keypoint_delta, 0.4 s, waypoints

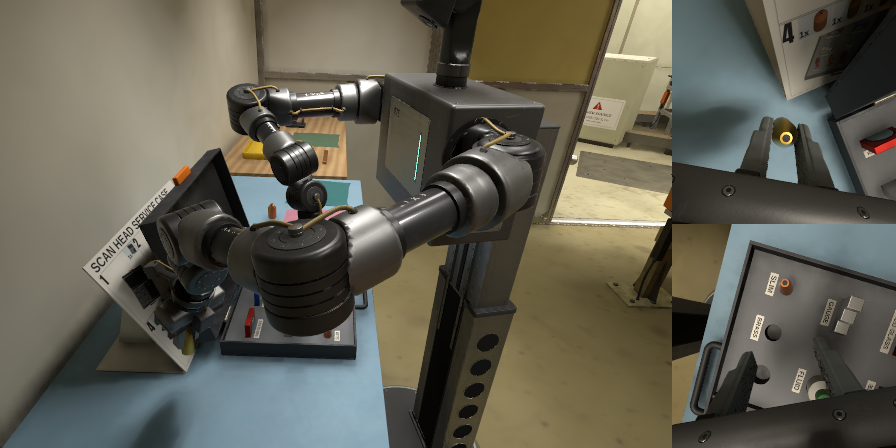R -22 577 777, 15 95 -27, -87 0 -49, 58. L -266 565 579, -28 94 20, 59 1 81, 23. Base. Camera 697, 2 47 88, 100 -3 0

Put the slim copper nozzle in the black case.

R467500597494504512494504512 L568499549523500499538501550 B500500500
